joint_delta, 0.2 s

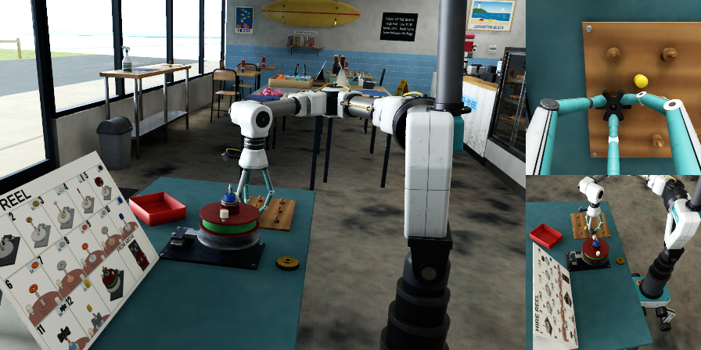R joints 95 51 -93 106 -92 86 -14, 498 -174 29, 0 0 -100, -36 -93 0, 19, tips 0 -16 199, 14 8 199, -13 7 199. Torso joints 265. Base. Camera 105 1030 540, 28 -92 -29, -95 -30 5

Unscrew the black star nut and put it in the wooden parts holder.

R500500500500500500500485t500503499i496498499m504497499 B500500500
